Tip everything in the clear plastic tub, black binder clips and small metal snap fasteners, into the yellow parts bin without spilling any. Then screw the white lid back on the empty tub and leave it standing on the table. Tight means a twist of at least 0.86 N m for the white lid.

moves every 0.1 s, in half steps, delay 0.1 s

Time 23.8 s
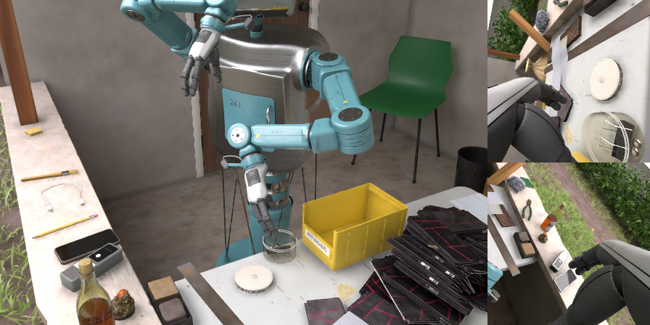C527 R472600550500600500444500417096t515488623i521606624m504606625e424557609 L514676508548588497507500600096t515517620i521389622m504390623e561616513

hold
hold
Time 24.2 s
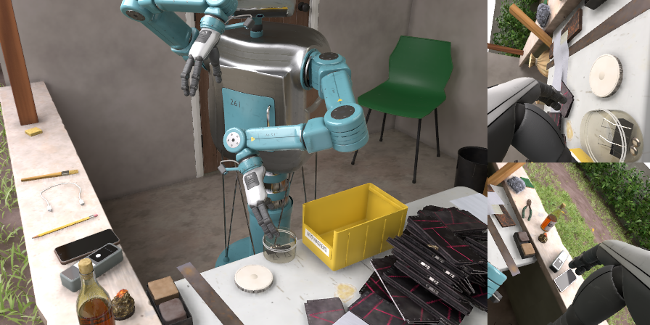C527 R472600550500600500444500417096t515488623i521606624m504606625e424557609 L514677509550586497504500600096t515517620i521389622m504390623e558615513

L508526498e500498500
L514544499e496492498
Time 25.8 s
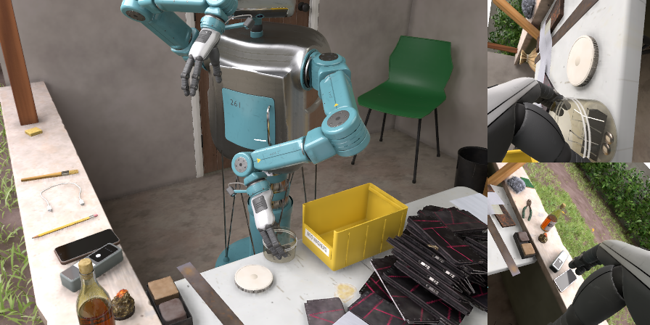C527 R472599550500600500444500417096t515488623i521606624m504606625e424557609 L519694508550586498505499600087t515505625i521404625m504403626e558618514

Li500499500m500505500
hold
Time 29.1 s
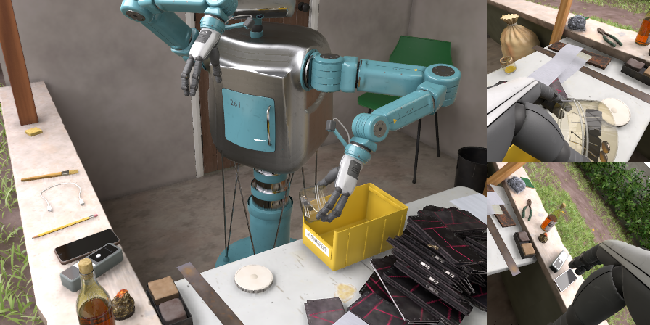C527 R472599550500600500444500417096t515488623i521606624m504606625e424557609 L545660505439578517500479598078t515501626i521407626m504408625e631606566

L555498568503498536500e511510631
L538502543503498536500e500532596
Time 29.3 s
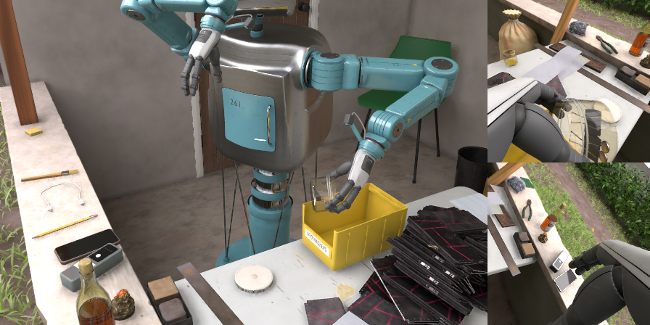C527 R472600550500600500444500417096t515488623i521606624m504606625e424557609 L551658512429568517501477597078t515501626i521407626m504408625e634606580

L525502515505500534500e494558558
L514504501505502532500
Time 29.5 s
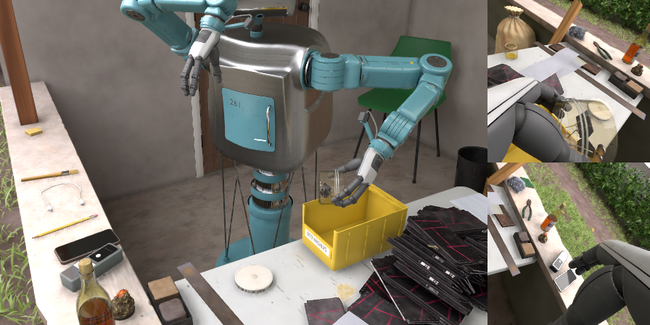C527 R472599550500600500444500417096t515488623i521606624m504606625e424557609 L555658517420558516503477597078t515501626i521407626m504408625e634608592

L510504496503502530500
L510504498503500528500t501487502m500507500
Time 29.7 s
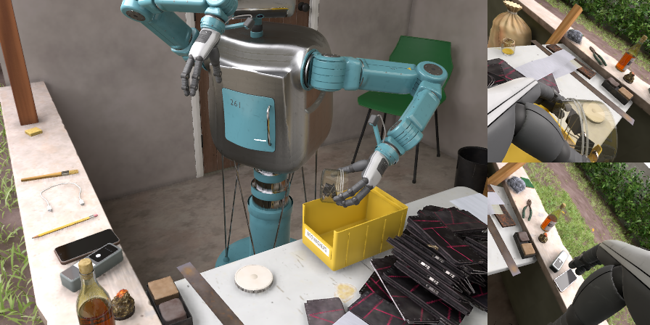C527 R472600550500600500444500417096t515488623i521606624m504606625e424557609 L557658517414548517506476597078t515501626i521407626m504408625e633616596

L512504500503500526500e486546511
L512506500503500524500e490532512
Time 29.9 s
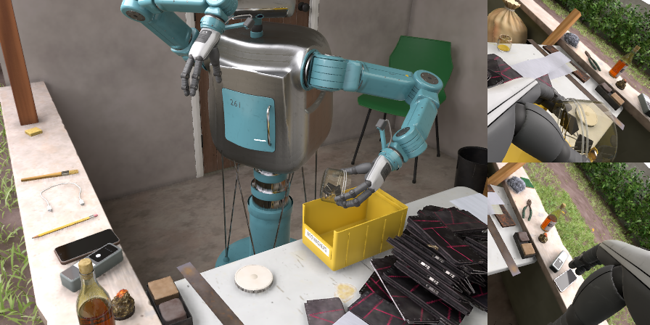C527 R472599550500600500444500417096t515488623i521606624m504606625e424557609 L558658517409538518509476597079t515501626i521407626m504408625e631623598

L510506498503500524500e488534506
L510506498503500524500
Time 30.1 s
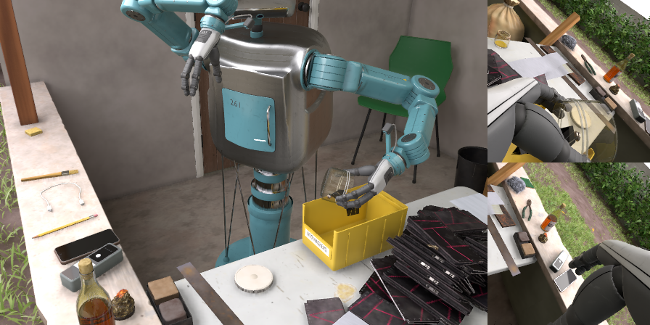C527 R472599550500600500444500417096t515488623i521606624m504606625e424557609 L559658517406530518511476596079t515502626i521407626m504408626e630627599

L512506498503500524500
L512508500503500524500
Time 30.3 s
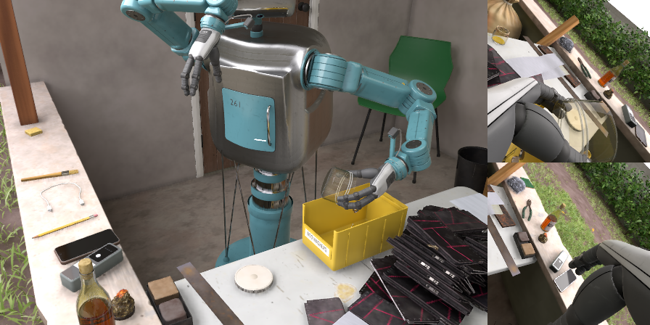C527 R472599550500600500444500417096t515488623i521606624m504606625e424557609 L560658517404521518513476596079t515502626i521407626m504408626e628631600

L510508500501500524500
L508506500501500520500
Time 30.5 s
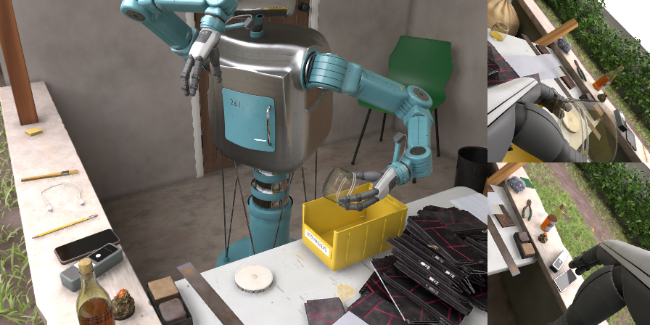C527 R472600550500600500444500417096t515488623i521606624m504606625e424557609 L561659517402512518515476596079t515502626i521407626m504408626e626636601

L504504498501500514500
hold
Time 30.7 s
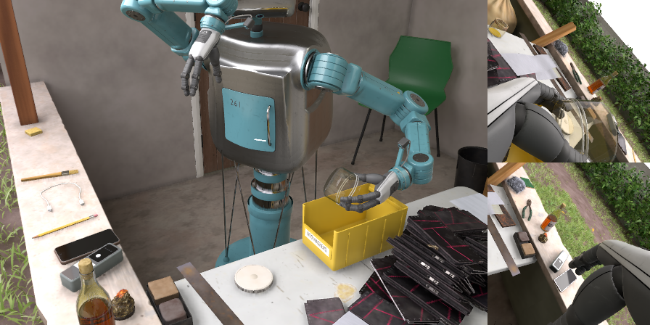C527 R472600550500600500444500417096t515488623i521606624m504606625e424557609 L562659517402504518517477596079t515502626i521407626m504408626e624640601

hold
hold
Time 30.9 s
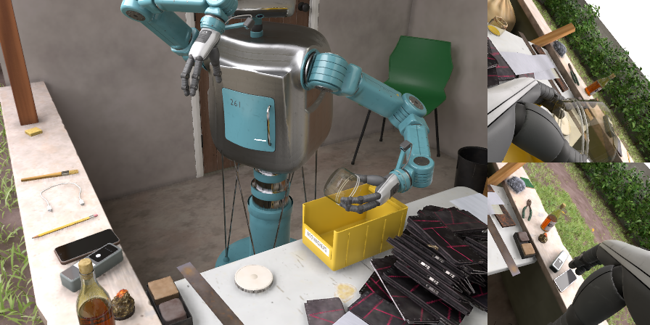C527 R472600550500600500444500417096t515488623i521606624m504606625e424557609 L562659517402501518518477596079t515502626i521407626m504408626e624641601

L502500500
hold
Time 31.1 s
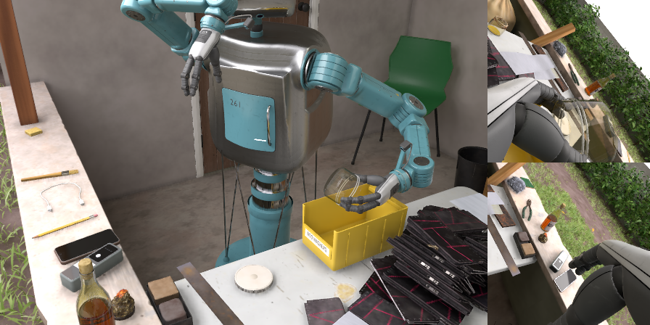C527 R472599550500600500444500417096t515488623i521606624m504606625e424557609 L562659517402501518518477596079t515502626i521407626m504408626e624641601

hold
hold
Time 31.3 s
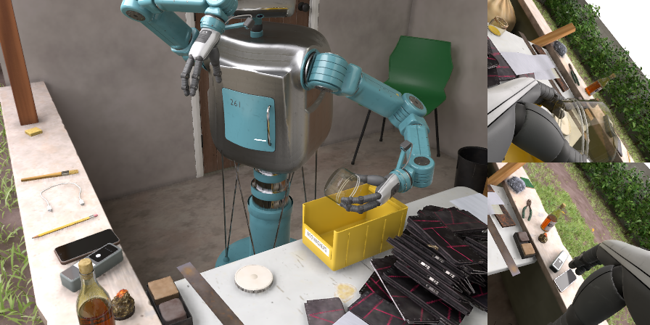C527 R472599550500600500444500417096t515488623i521606624m504606625e424557609 L562659517402501518518477596079t515502626i521407626m504408626e624641601

hold
hold
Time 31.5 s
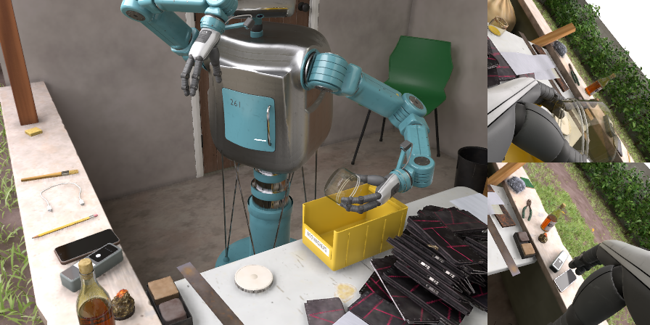C527 R472599550500600500444500417096t515488623i521606624m504606625e424557609 L562659517402501518518477596079t515502626i521407626m504408626e624641601

L500500500500502496500
L500498500500504490500t502487502
L500494498499504482500
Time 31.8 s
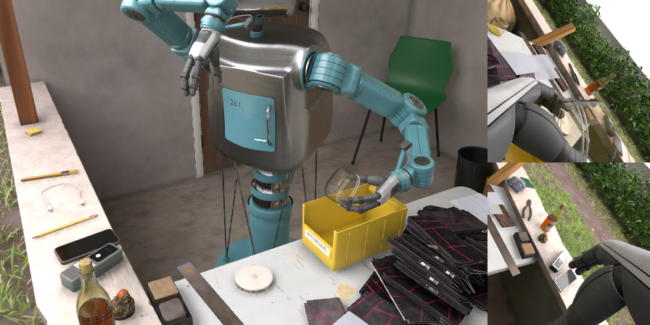C527 R472600550500600500444500417096t515488623i521606624m504606625e424557609 L562659517402502519518477596079t515502626i521407626m504408626e624640601

L500490498495504474500
L498486496495506468500
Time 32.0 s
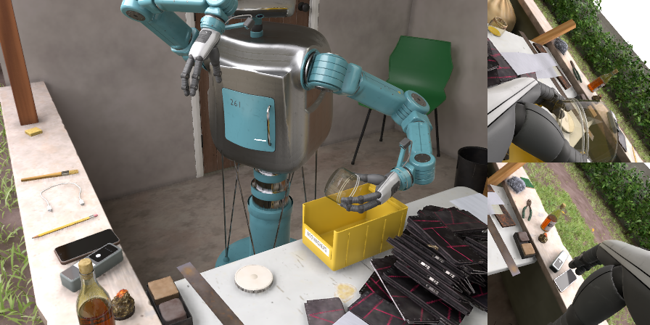C527 R472600550500600500444500417096t515488623i521606624m504606625e424557609 L562659517402508520518476595079t516502626i521407626m504408626e626637600

L496484494495508464500
L492482494493508464500
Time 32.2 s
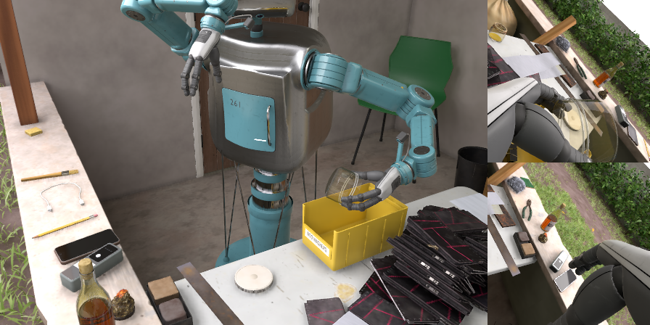C527 R472599550500600500444500417096t515488623i521606624m504606625e424557609 L562658516405520522517476596079t516502626i521407626m504408626e628632598

L490482492493508464500
L488484490493506464500
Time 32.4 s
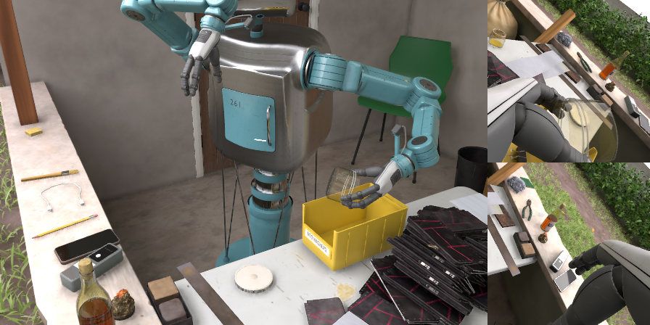C527 R472600550500600500444500417096t515488623i521606624m504606625e424557609 L562657516409533524517476596079t516502626i521407626m504408626e631625595

L484486487491506464500
L479488485491508466500t500487501
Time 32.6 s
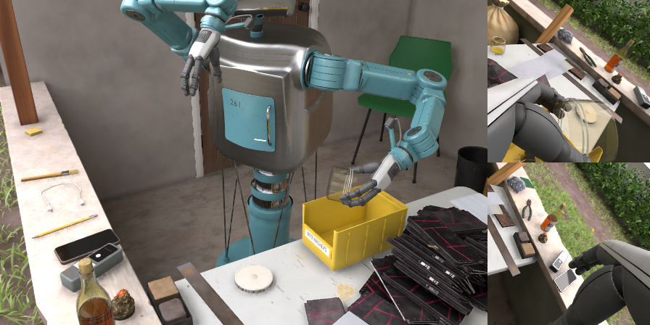C527 R472599550500600500444500417096t515488623i521606624m504606625e424557609 L561656515413543526516476596079t516502626i521407626m504408626e633617592

L475490483491508466500
L471494481491508464500e498450442
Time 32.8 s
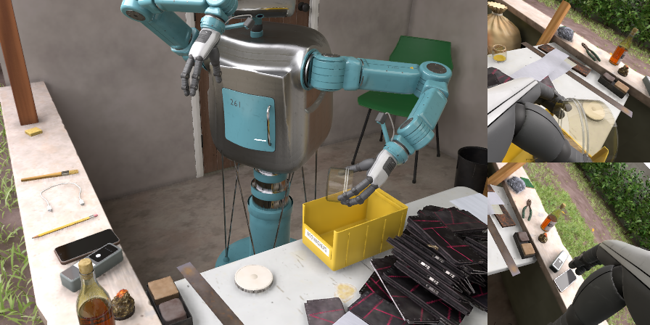C527 R472599550500600500444500417096t515488623i521606624m504606625e424557609 L559655513422557526515477596079t516502626i521407626m504408626e634610587

L467498481491508464500e494460438
L461502479489508466500e489472432
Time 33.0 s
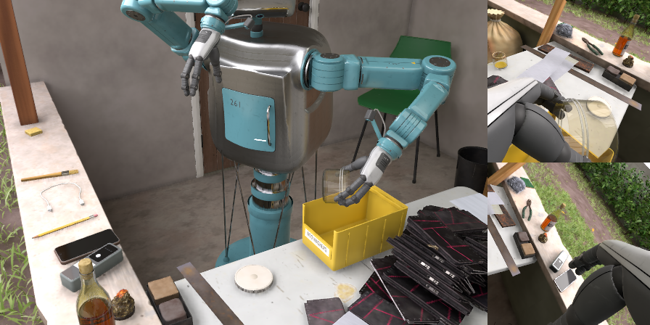C527 R472600550500600500444500417096t515488623i521606624m504606625e424557609 L556654511432568526515478596078t516502625i521409626m504409626e634605581

L457506476489506466500
L455510476487506466500t500486502i499512500m501504500
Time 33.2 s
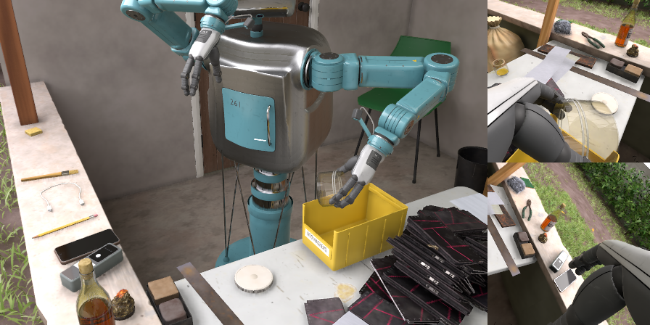C527 R472600550500600500444500417096t515488623i521606624m504606625e424557609 L553655509442577526516479597078t516502625i521409626m504409626e633602574

L453512474487506466500
L451518472487506466500
